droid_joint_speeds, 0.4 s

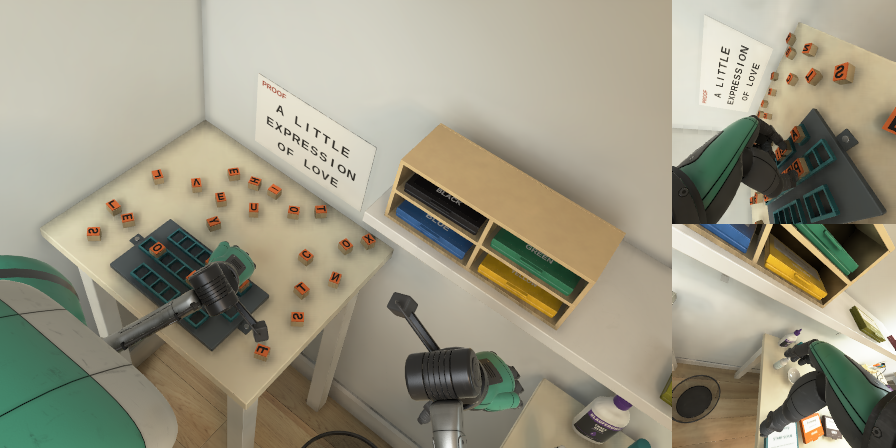R joints 82 30 -64 102 -132 95 -120, 543 -54 273, 0 0 -100, 100 0 0, 96, tips 15 -12 123, 21 106 124, 4 106 125, -13 107 122, -28 104 102. L joints -6 12 3 129 -26 -94 13, 370 373 60, -21 40 -89, -89 -46 0, 21, tips 15 -22 124, 15 -72 125, 6 -43 72, -10 -41 62, -22 -40 56. Torso joints 280. Base. Camera 132 -235 1060, 39 50 -77, 87 -47 13

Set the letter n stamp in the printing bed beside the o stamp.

[0.00, 0.00, 0.00, 0.01, 0.00, 0.00, 0.00, 0.00, 0.000, 0.000, 0.000, 0.000, 0.000, 0.000, 0.000, 0.000, 0.000, 0.000, 0.000, 0.000, 0.000, 0.000, 0.000, 0.68, 0.02, -0.12, -0.63, 0.24, -0.06, 0.46, 0.77, 0.000, 0.000, 0.000, 0.000, 0.000, 0.000, 0.000, 0.000, 0.003, 0.000, 0.000, 0.006, -0.001, 0.000, 0.004, 0.001, 0.000, 0.000, 0.000]
